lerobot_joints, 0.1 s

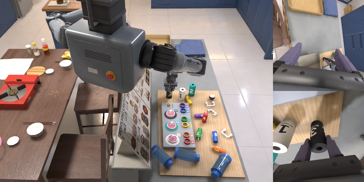R joints 56 22 -98 62 -35 -21 96, 559 -128 98, 32 14 -94, -39 92 0, 45. L joints 70 58 -69 102 -55 -14 -46, 614 247 459, 55 -33 -76, 5 -90 43, 94. Torso joints 666. Base. Camera -820 -551 1304, 68 34 -65, 43 -90 -2
{"right_j1.pos": 55.7, "right_j2.pos": 22.3, "right_j3.pos": -97.6, "right_j4.pos": 62.0, "right_j5.pos": -35.0, "right_j6.pos": -21.2, "right_j7.pos": 96.0, "right_grip.pos": 48, "left_j1.pos": 70.4, "left_j2.pos": 58.4, "left_j3.pos": -69.0, "left_j4.pos": 101.8, "left_j5.pos": -55.2, "left_j6.pos": -14.0, "left_j7.pos": -45.7, "left_grip.pos": 100, "t1.pos": 666.2, "forward.pos": 0.0, "left.pos": 0.0, "turn_left.pos": 0.0}

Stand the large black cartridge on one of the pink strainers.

{"right_j1.pos": 56.5, "right_j2.pos": 23.6, "right_j3.pos": -96.8, "right_j4.pos": 64.6, "right_j5.pos": -36.6, "right_j6.pos": -22.2, "right_j7.pos": 96.8, "right_grip.pos": 42, "left_j1.pos": 70.4, "left_j2.pos": 58.3, "left_j3.pos": -69.0, "left_j4.pos": 101.7, "left_j5.pos": -55.2, "left_j6.pos": -14.0, "left_j7.pos": -45.7, "left_grip.pos": 100, "t1.pos": 666.3, "forward.pos": -0.1, "left.pos": 0.1, "turn_left.pos": 0.0}
